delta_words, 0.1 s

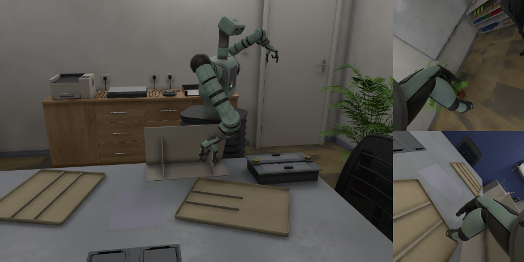R 50 570 1330, 0 100 1, -100 0 2, 23, tips 12 15 104, 12 64 105, 5 36 62. L 528 253 2339, 0 100 0, -95 0 32, 34, tips 12 -7 105, 12 -72 105, 5 -37 62. Base. Camera 742, 0 31 95, 100 0 0

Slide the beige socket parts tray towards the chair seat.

R right 0 tipaway 0 close 1t499499500i500501500m500500500 L right 0 close 1t500501500i500499500m500500500 B500500500
